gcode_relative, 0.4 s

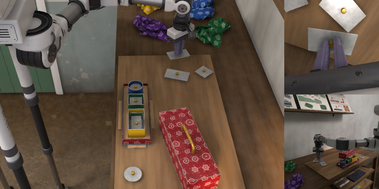R 737 289 102, -1 0 -100, -79 -61 1, 10. Base. Camera 553 -949 1037, 2 72 -69, 100 -2 0

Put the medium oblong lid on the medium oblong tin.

G91 G1 X-46.1 Y-92.3 Z13.4 A0.3 B1.2 C19.6 S0.3
